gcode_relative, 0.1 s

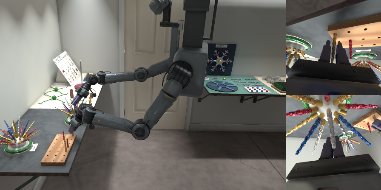R 755 70 905, 41 59 -69, -82 57 -1, 9. L 657 271 827, 56 -14 -82, 24 97 0, 19. Base. Camera -51 1368 1594, 22 -90 -39, -97 -25 3

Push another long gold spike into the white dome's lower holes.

T1 G91 G1 X0.0 Y0.0 Z0.0 A0.0 B0.0 C0.0 S0.0
T2 G91 G1 X0.0 Y0.0 Z0.0 A0.0 B0.1 C0.1 S0.2
